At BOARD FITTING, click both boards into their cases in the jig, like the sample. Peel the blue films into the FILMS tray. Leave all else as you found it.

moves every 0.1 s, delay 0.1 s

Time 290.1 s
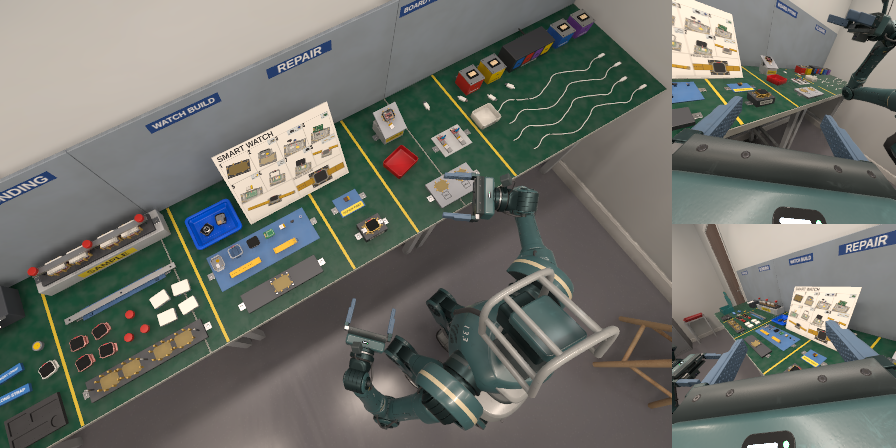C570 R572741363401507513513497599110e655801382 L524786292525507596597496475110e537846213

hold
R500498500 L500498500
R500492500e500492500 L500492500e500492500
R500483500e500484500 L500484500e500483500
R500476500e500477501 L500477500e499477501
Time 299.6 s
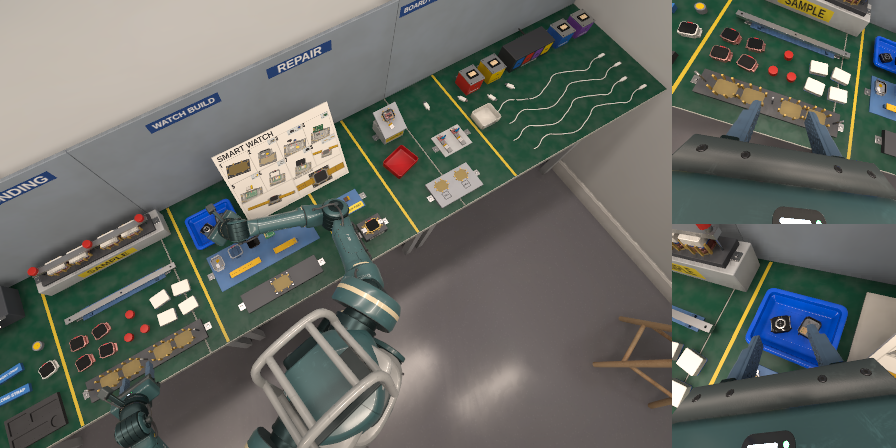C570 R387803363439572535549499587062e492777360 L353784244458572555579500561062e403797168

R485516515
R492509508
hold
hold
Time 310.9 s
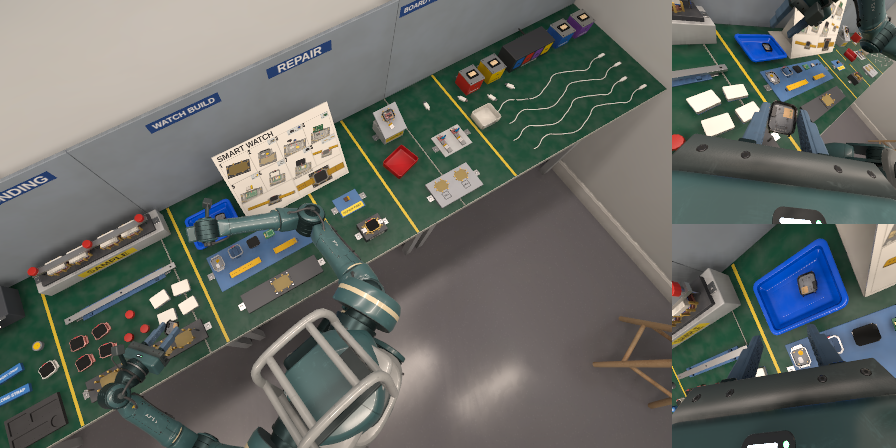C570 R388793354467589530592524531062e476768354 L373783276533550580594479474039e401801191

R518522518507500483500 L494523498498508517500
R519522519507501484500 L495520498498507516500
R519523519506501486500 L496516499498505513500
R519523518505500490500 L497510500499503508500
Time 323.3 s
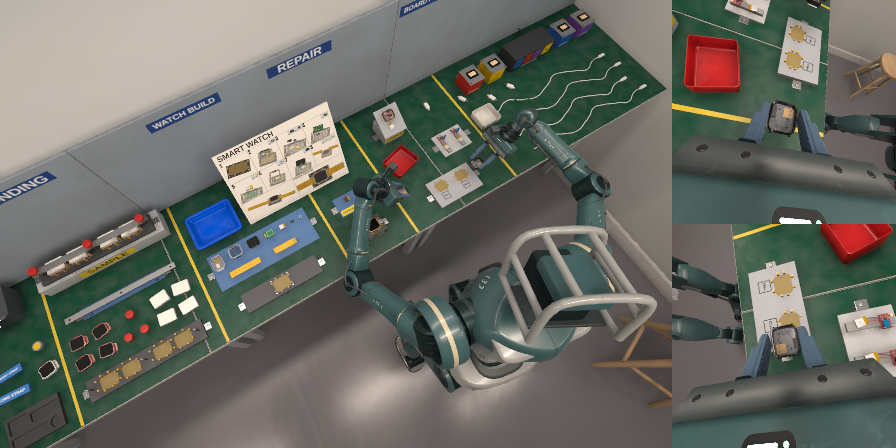C570 R623804422447579469450501586038e695770378 L556799393565571528550488414039e515798313

R503514508 L549518515499499498500e528508512
R501505503500500500500 L544518513e525507510
L533518510500500499500
L523517507
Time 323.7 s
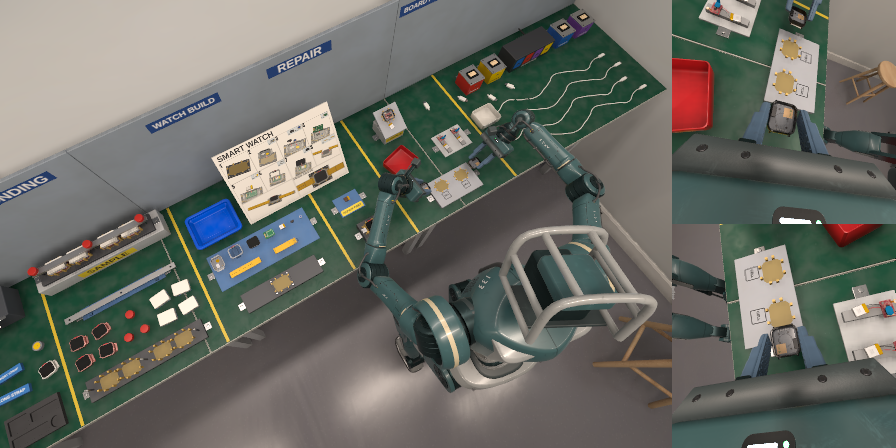C570 R624811426447579469450501587038e692771379 L576807400566570527550486415039e527801319

L512511504
hold
hold
hold
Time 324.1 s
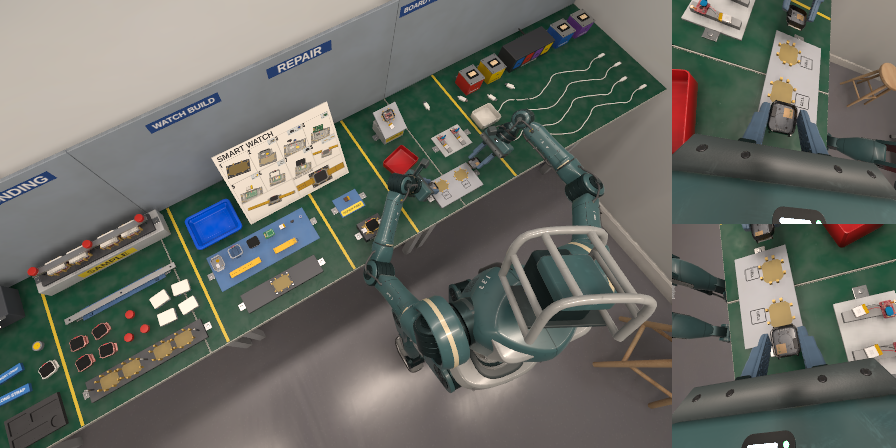C570 R624811426447579469450501587038e692771379 L582811402567569528550486414039e530803320

hold
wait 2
R492502494 L509501505502500501500
R483503489499500501500 L518503510503499502500
R477504485 L525504512503499502500
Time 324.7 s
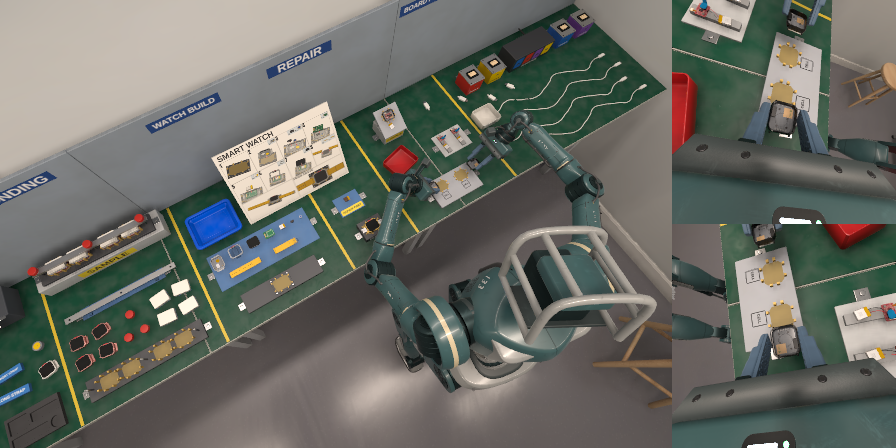C570 R622811424447579468450501587038e692772379 L585812403566569529550488414039e531802320

R476505484 L526504513504499502500
R481508488 L521508510
R489512493 L512512506502499501500
R495512497 L505512503
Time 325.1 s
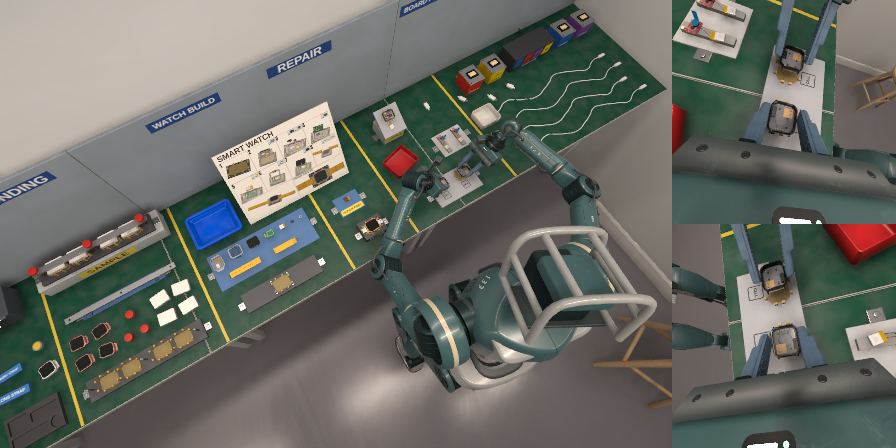C570 R614814419446578468450501587038e691774379 L594815408564570532551492414039e537802324

R499510499 L501510501
R500507500 L500507500
R500506500 L500506500
hold
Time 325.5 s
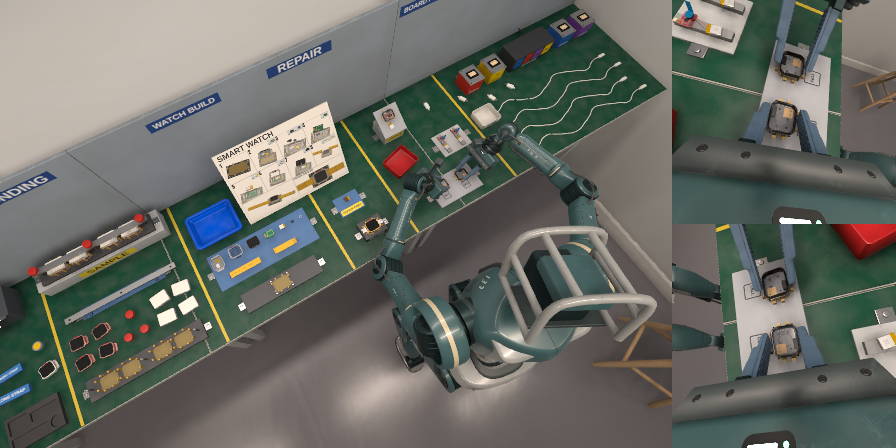C570 R613818418446578468450501587038e690776378 L594818409564570533552493415039e538803323

hold
hold
hold
R500500500
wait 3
R500500500500500500510 L500502500500500501510
R500500500500500500509 L500502500500500501509
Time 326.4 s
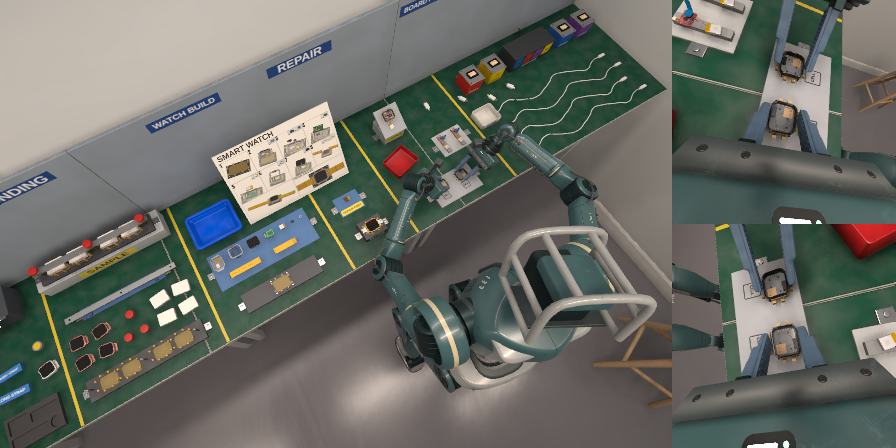C570 R613818418446578468450501587038e690776378 L594819409564570533552493415039e538803323

L500500500
hold
hold
hold
R500496501 L500495500
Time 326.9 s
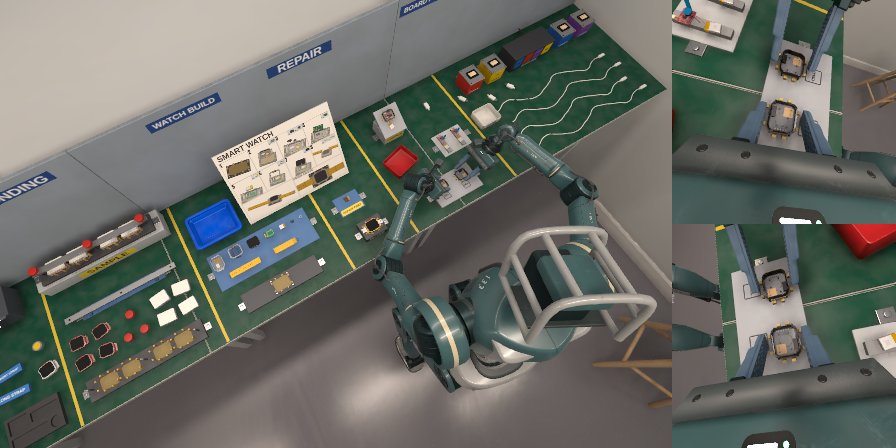C570 R613818418446578468450501587047e690776378 L594819409563570533552493415048e538803323

R500486500 L499484500
R499477504500503500497 L493475496501500500496
R495473514500509501500 L479473487502501500500
R492477521500514501500 L466477479502501500496
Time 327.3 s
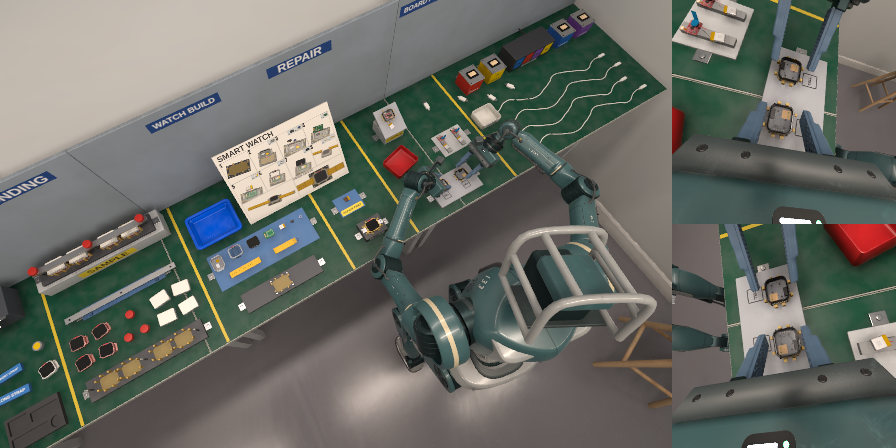C570 R613813419446578469451501587044e690774379 L593813408563570533552494415044e536801324

R491485522500517501500 L458480474503500500500e470505479
R493492519501518501500 L457482472503500501496e470506476
R495498516501518502500 L456484471503501501500e470504475
R495501514501519502500 L459487474502501500496
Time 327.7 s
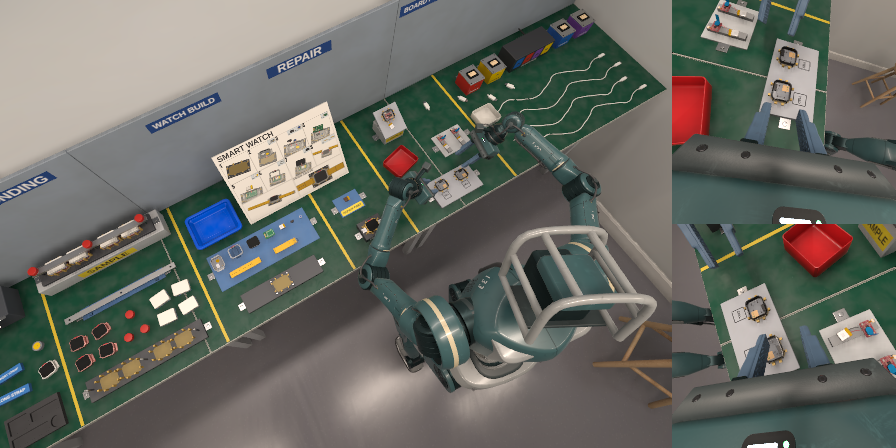C570 R609806427439577482472500596044e690772380 L578804397563569536552498414036e524803315

R495501513500519502500 L466492479
R496500513500519501500 L476497485500500500496
R496501513501518501500 L489500492
R495501513501518501500
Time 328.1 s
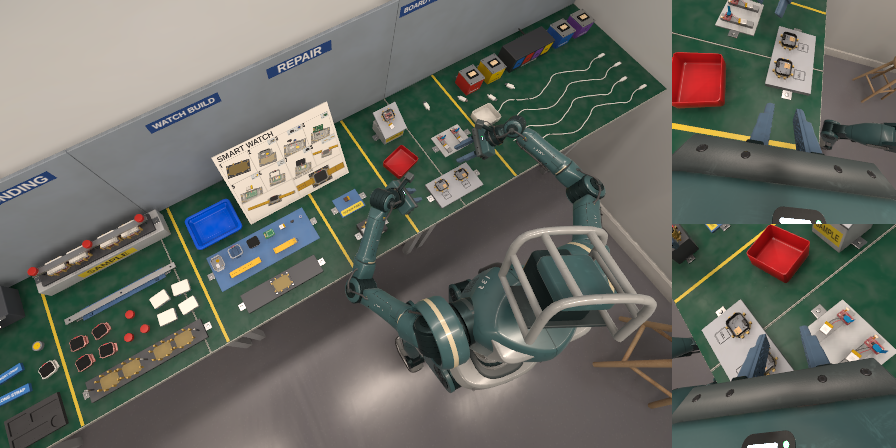C570 R607806433435576500499500600044e693773378 L564800388563569537551500414028e515803306

R496501513501519501500
R497500513501519501500
R497500513501519502500
R497500513500518502500
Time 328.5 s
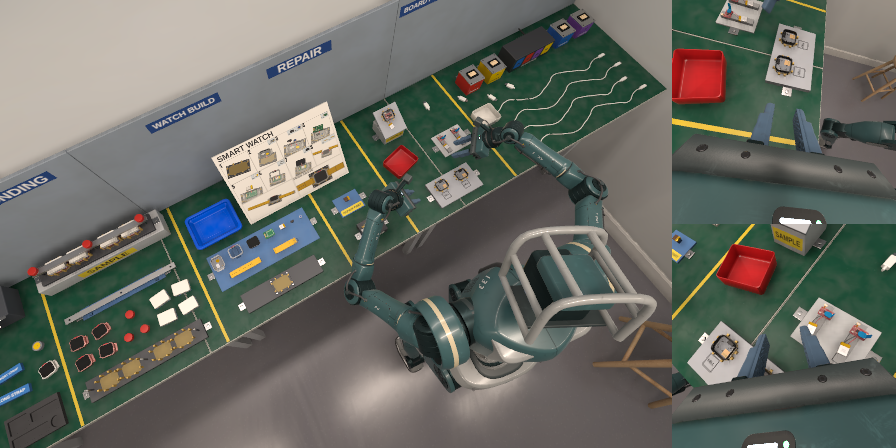C570 R605806438436575519526498596044e695773377 L563800387562569537551500414028e514803306

R497501513500518501500
R496501513500519501500
R497501513501519501500
R498501513501519501500
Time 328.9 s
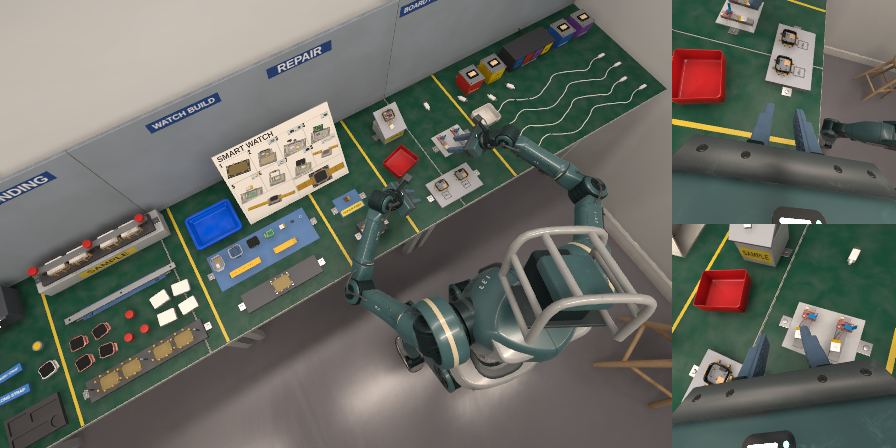C570 R604806444442573535551499586044e694773378 L563800387562569537551500414028e514803306

R498500513501519502500
R497500512500519502500
R498500512500519501500
R498501513501519501500
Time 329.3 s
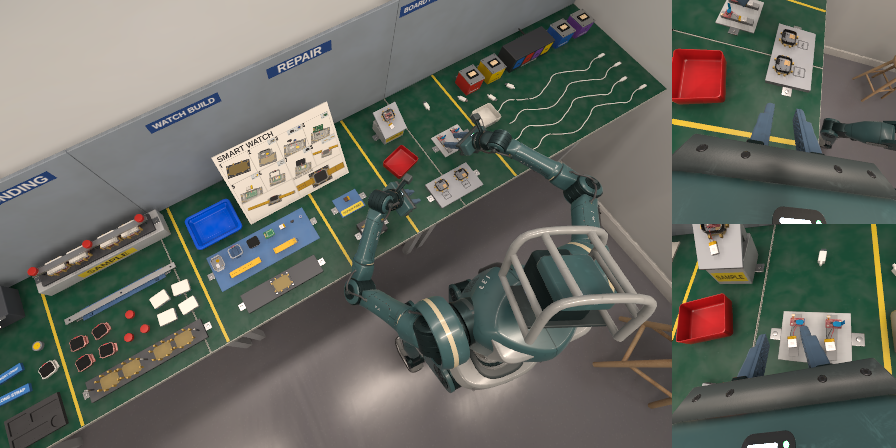C570 R603807449452572550572500569044e691773379 L563800387562569537551500414028e514803306

R497505516501517501500
R496510518500513501500
R495514519500508501500
R495514516500503500500
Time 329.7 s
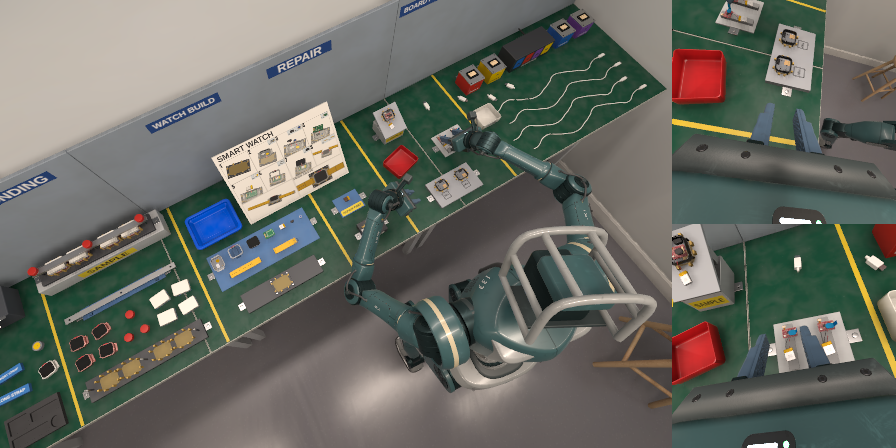C570 R601809456464571561586500550044e683775381 L563800387562569537551500414028e514803306

R497508508
hold
hold
R500500500
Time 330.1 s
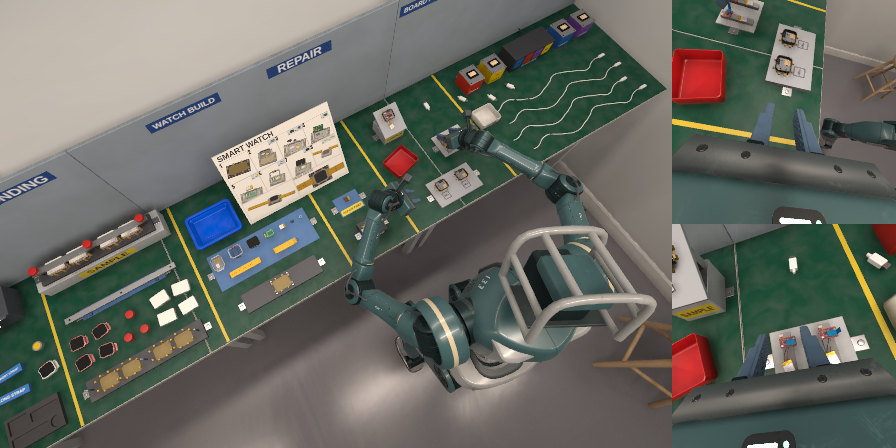C570 R600812460466571562588500548044e679776381 L563800387562569537551500414028e514803306

hold
hold
R499508503500499500497
R498516505500498500500
R499519503500498500497
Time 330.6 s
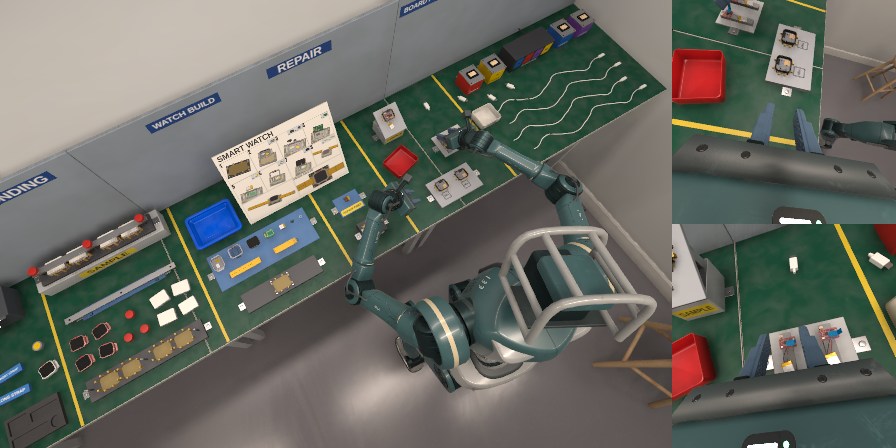C570 R599814460465571562587500549041e678776381 L563800387562569537551500414028e514803306

R500516501
R500509500501500500497
hold
hold
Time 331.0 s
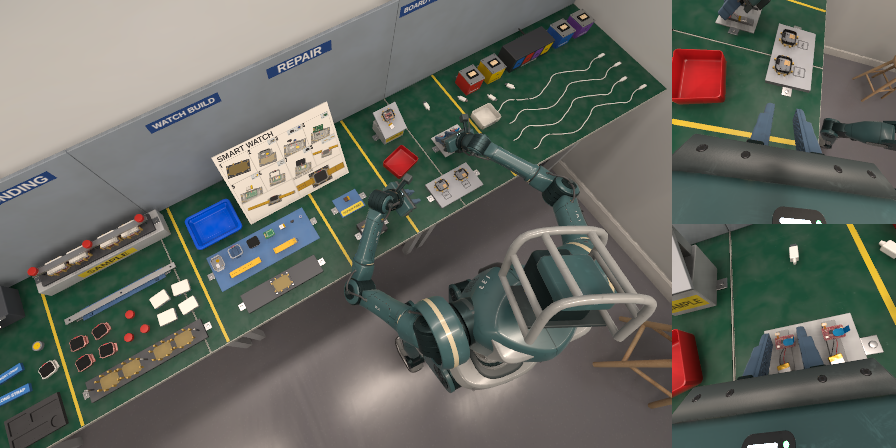C570 R599820461465570562587500550035e677779380 L563800387562569537551500414028e514803306

R501500500500500500497
hold
R500500500499500500497
hold
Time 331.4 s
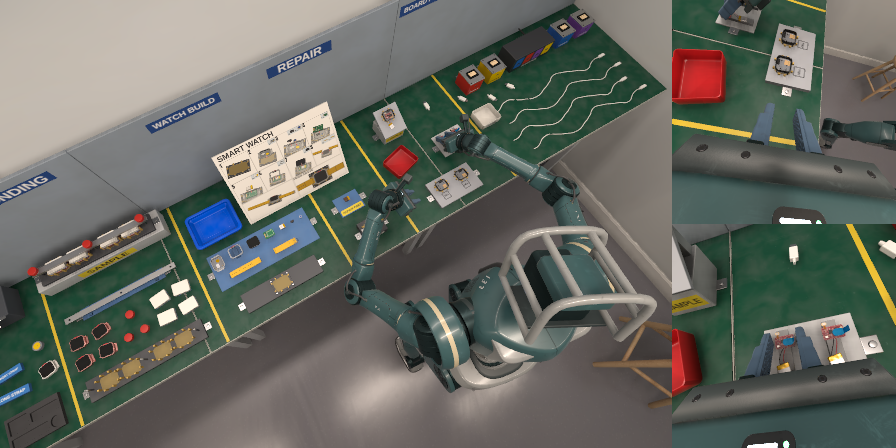C570 R599820461464570562587500550029e677779380 L563800387562569537551500414028e514803306

R500500500500500500497
R500500500
hold
hold
R500487499
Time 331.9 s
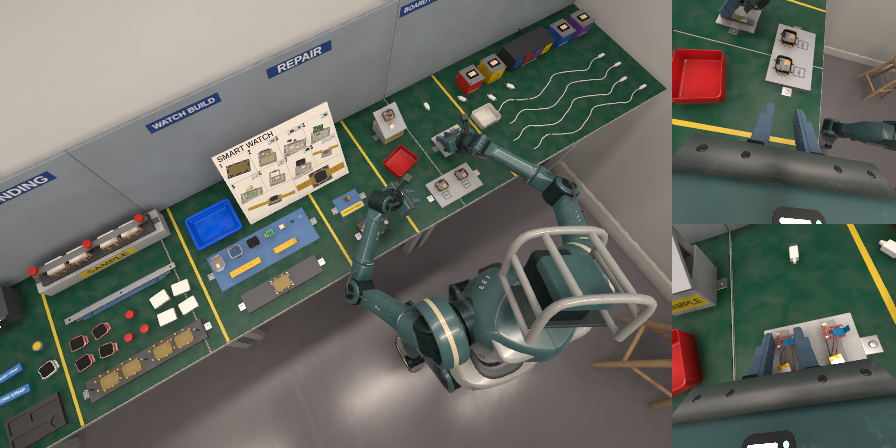C570 R599820461465571561587500550027e677779380 L563800387562569537551500414028e514803306

R501474498
R501462495
R501461489e510482504
R499470474
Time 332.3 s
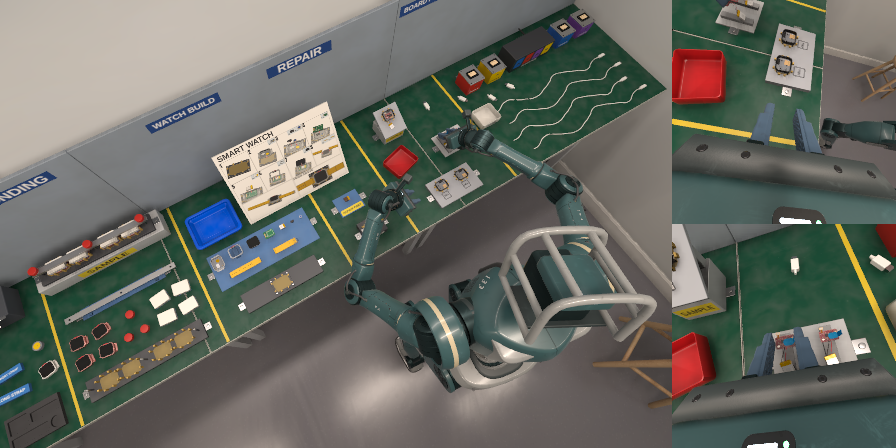C570 R599811460465571561587500550027e679776381 L563800387562569537551500414028e514803306

R497485459
R495495450
R495499447
R495501445
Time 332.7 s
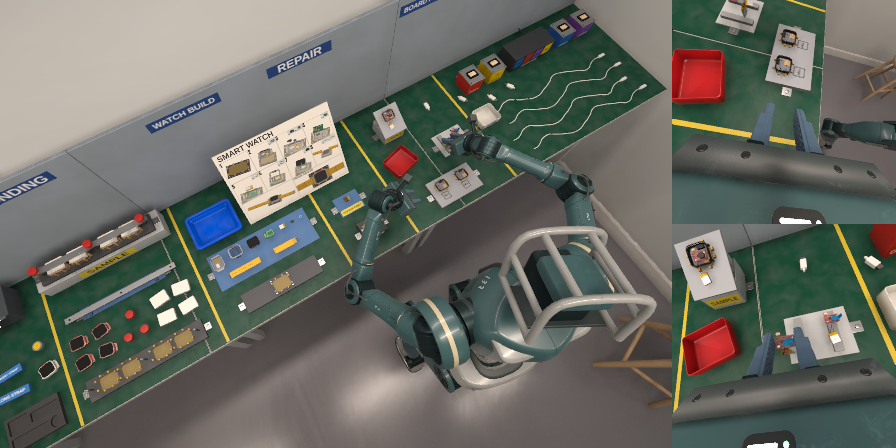C570 R599802445465570562587500550027e686773380 L563800387563569537551500414028e514804306

R495502445
R494502446499499499500
R495503446
R499503447e503505497
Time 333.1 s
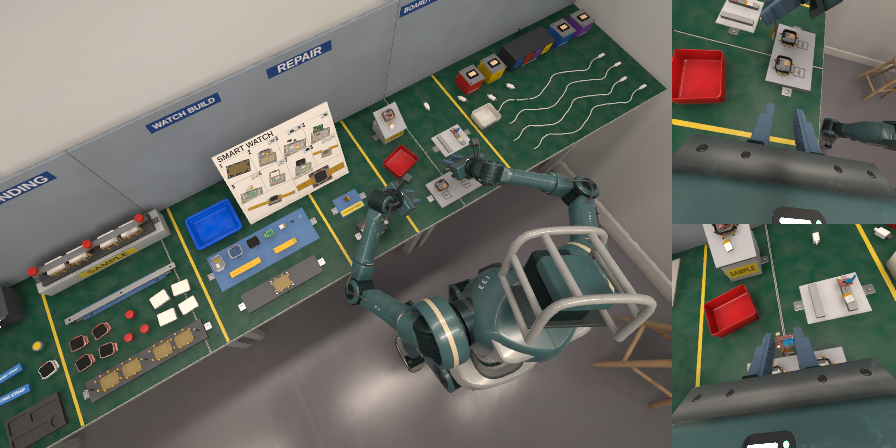C570 R597802422464571561587500550027e690776378 L563800387563569537551500414028e514804306

R504504446e505505496
R512506449e511505494
R518510455
R514517471
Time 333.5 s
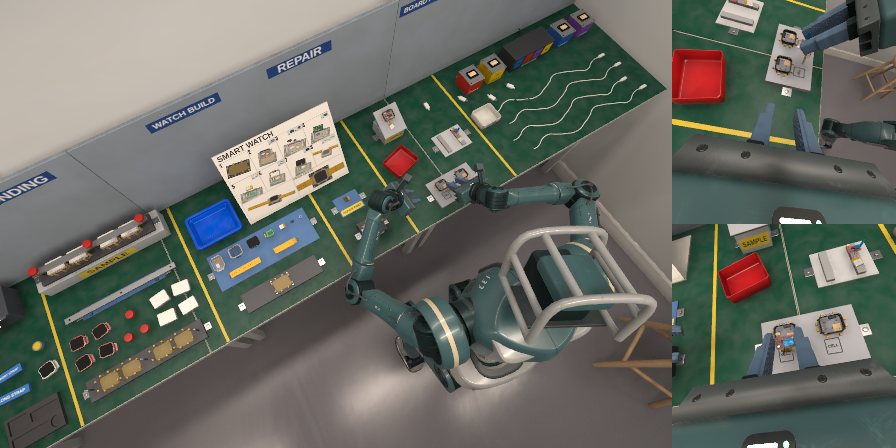C570 R600803400464571561586500551027e692778377 L563800387563569537551500414028e514803306

R505521489
R496516507
R491507518
R488500522
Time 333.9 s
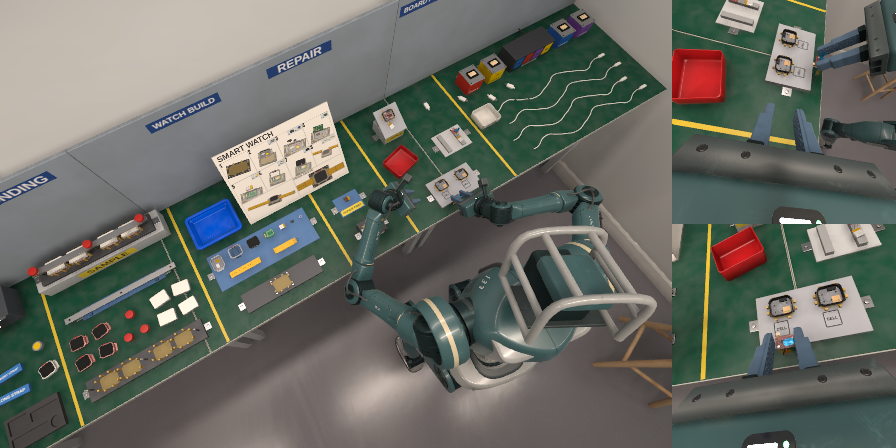C570 R603810394465571561586500550027e696781374 L563800387562569537551500414028e514803306

R489499520
R493499512
hold
R500500500 L500500500
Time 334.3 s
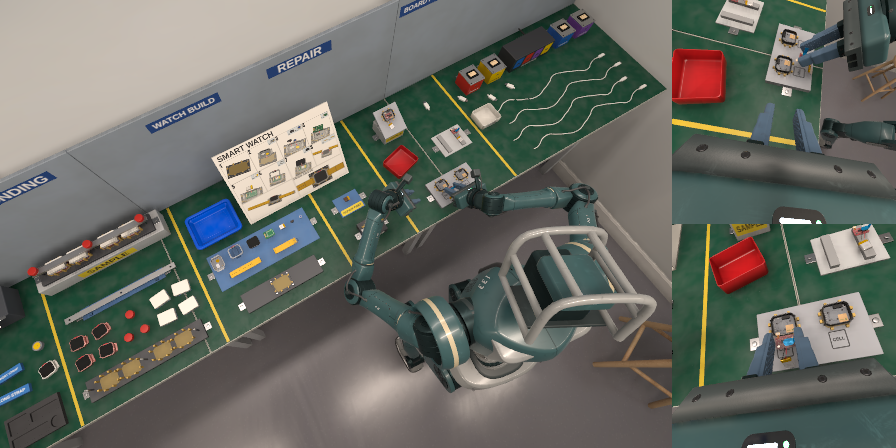C570 R599810402465571561586500550027e692781375 L563800387562569537551500414028e514803306

hold
hold
hold
R496502507500499501500
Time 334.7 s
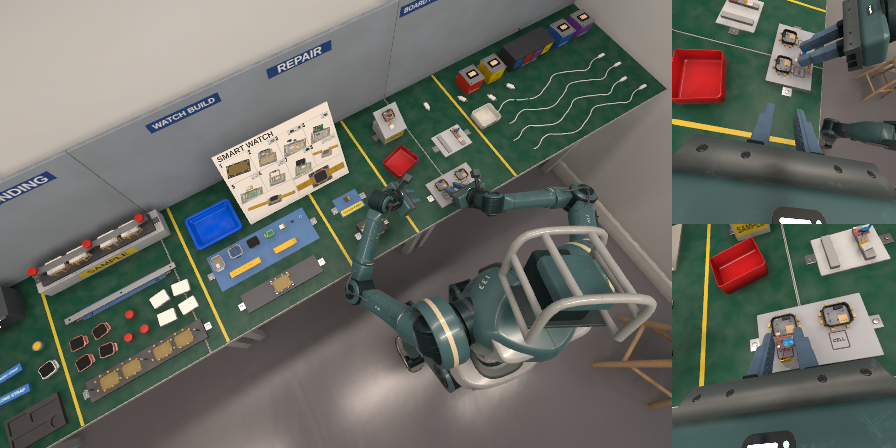C570 R599810402465571561586500551027e692781375 L563800387562569537551500414028e514803306

R492504513
R490506515
R491507513
R494508510
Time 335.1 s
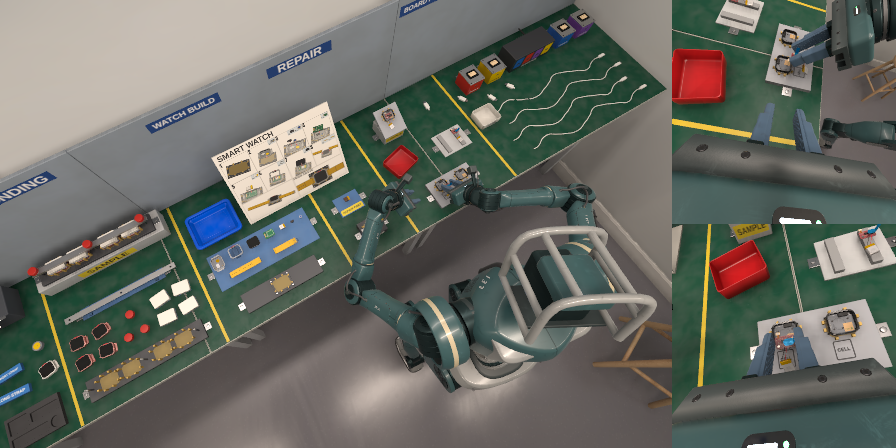C570 R596812406463571560586501551027e690782376 L563800387562569537551500414028e514803306

R496509507
R498508504
R499507502
hold
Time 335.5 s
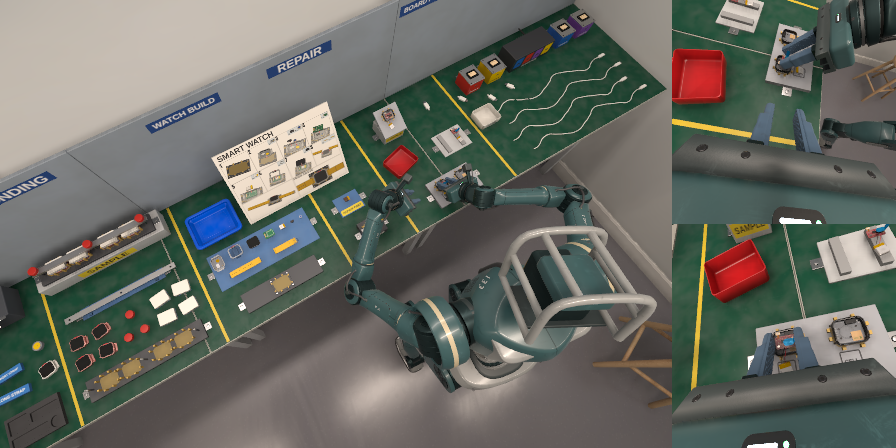C570 R594815409463571560586501551027e689783376 L563800387562569537551500414028e514803306

hold
hold
R500500501500499500504
hold
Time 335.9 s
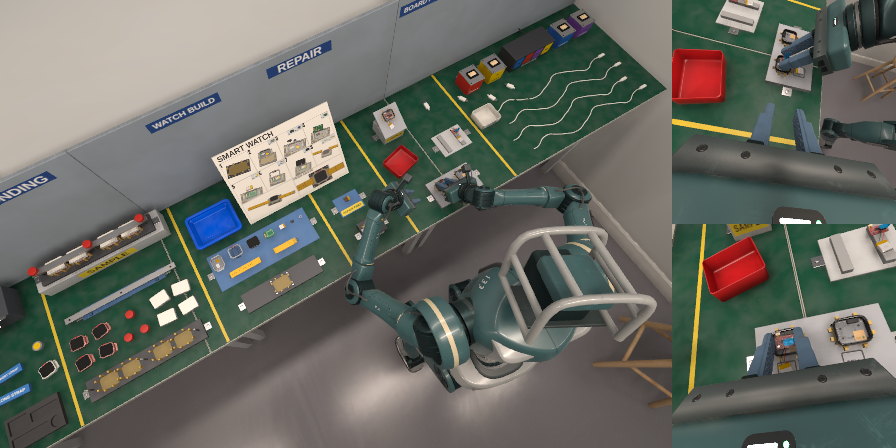C570 R594816409463571560586501551027e688784376 L563800387562569537551500414028e514803306

R500500500500500500500
hold
R500498500500500500504
R500495500
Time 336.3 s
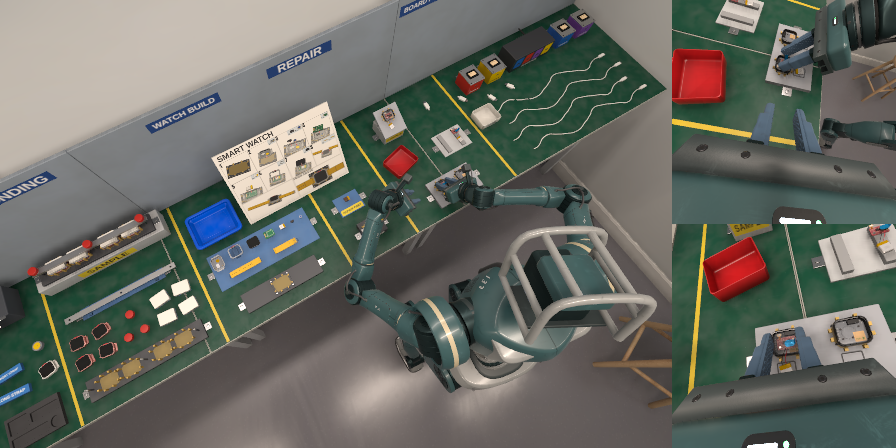C570 R594816409463571560586501552031e689784376 L563800387562569537551500414028e514803306

R500492500499501499500
R499491500498501498500
R499492500
R500496500499500499500e499494503
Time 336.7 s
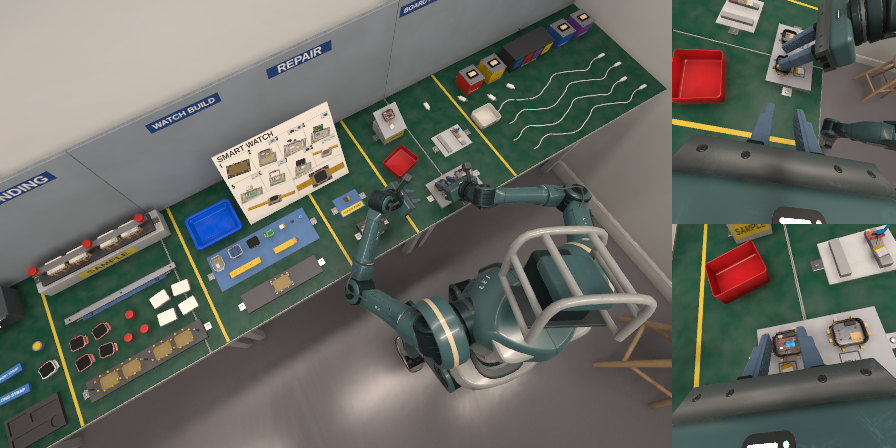C570 R593813409464572560586500551035e688782377 L563800387562569537551500414028e514803306

hold
hold
hold
hold
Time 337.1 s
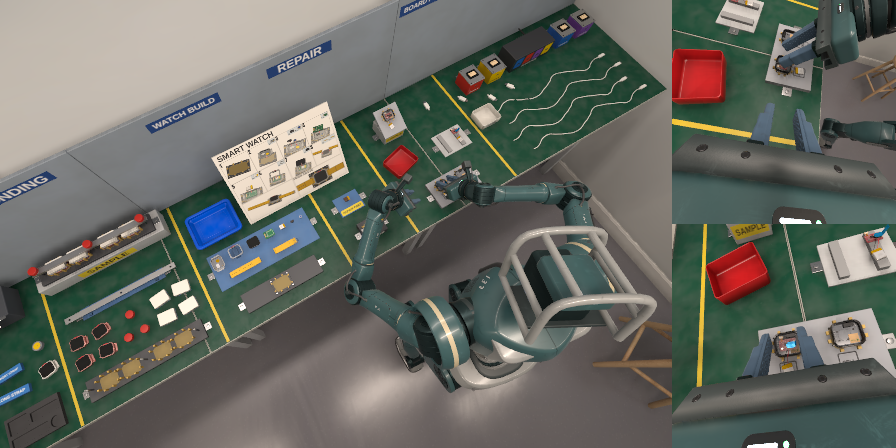C570 R593812409465573559586500551035e687781377 L563800387562569537551500414028e514803306

R500500500500500500464
hold
hold
hold
hold
